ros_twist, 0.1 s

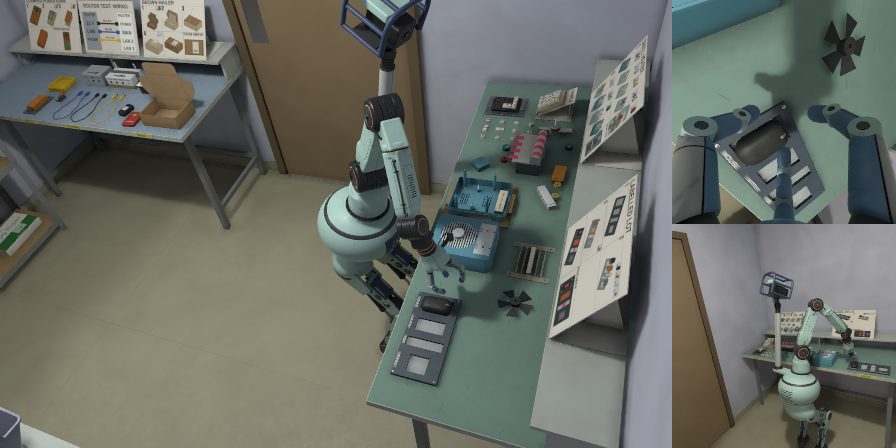R 360 -230 95, 40 6 -91, 66 -71 24, 61, tips 0 -39 146, 33 19 146, -33 19 146. Base. Camera 849 -1249 1569, -47 53 -71, 85 50 -18

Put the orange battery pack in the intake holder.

twist: {linear: {x: 0.059, y: 0.239, z: 0.085}, angular: {x: -0.27, y: 0.13, z: 0.47}}
gripper: {position: 0.061}
thumb: {thumb_x: 0.000, thumb_y: -0.023, thumb_z: 0.005}
index: {index_x: 0.012, index_y: 0.001, index_z: 0.006}
middle: {middle_x: -0.019, middle_y: 0.008, middle_z: 0.006}
cmd_vel: {linear: {x: 0.000, y: 0.000}, angular: {z: 0.00}}
